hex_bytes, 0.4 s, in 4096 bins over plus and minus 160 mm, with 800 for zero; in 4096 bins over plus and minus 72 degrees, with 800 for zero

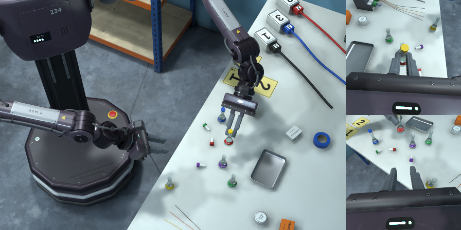R -39 1402 835, 80 58 17, 20 0 -98, 28. L 181 1423 895, -31 57 -76, -93 0 38, 12. Camera 1527, 0 83 56, 100 1 0

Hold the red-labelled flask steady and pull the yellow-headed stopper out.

800800800800800800BE0973B4DA366A77FE8F0FFF
